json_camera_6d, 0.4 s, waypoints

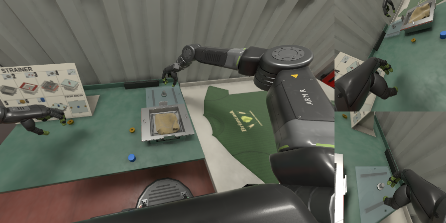R 15 -168 669, 0 64 77, -82 -44 36, 35, tips 15 22 124, 23 72 125, 6 72 125, -10 40 67, -21 39 59. L -470 65 464, 0 63 77, -59 63 -52, 46, tips 15 -17 124, 24 -77 125, 6 -77 125, -10 -40 66, -21 -39 60. Base. Head -9 49. Camera 555, 0 -64 -77
{"right": {"position": [0.015, -0.168, 0.669], "rotation": [-0.569, 0.633, -0.526, -0.822, -0.437, 0.364], "gripper": 0.035, "thumb": [0.015, 0.022, 0.124], "index": [0.023, 0.072, 0.125], "middle": [0.006, 0.072, 0.125], "ring": [-0.010, 0.040, 0.067], "little": [-0.021, 0.039, 0.059]}, "left": {"position": [-0.470, 0.065, 0.464], "rotation": [0.811, 0.455, -0.368, -0.586, 0.625, -0.516], "gripper": 0.046, "thumb": [0.015, -0.017, 0.124], "index": [0.024, -0.077, 0.125], "middle": [0.006, -0.077, 0.125], "ring": [-0.010, -0.040, 0.066], "little": [-0.021, -0.039, 0.060]}, "base": [0.000, 0.000, 0.000], "head": [-0.157, 0.864]}

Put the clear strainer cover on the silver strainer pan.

{"right": {"position": [-0.021, -0.159, 0.728], "rotation": [-0.584, 0.626, -0.517, -0.812, -0.454, 0.366], "gripper": 0.036, "thumb": [0.015, 0.021, 0.124], "index": [0.023, 0.072, 0.125], "middle": [0.006, 0.071, 0.125], "ring": [-0.010, 0.040, 0.066], "little": [-0.021, 0.039, 0.060]}, "left": {"position": [-0.470, 0.065, 0.464], "rotation": [0.810, 0.455, -0.369, -0.586, 0.633, -0.506], "gripper": 0.045, "thumb": [0.015, -0.017, 0.124], "index": [0.024, -0.076, 0.125], "middle": [0.006, -0.077, 0.125], "ring": [-0.010, -0.041, 0.066], "little": [-0.021, -0.039, 0.059]}, "base": [0.000, 0.000, 0.001], "head": [-0.158, 0.863]}
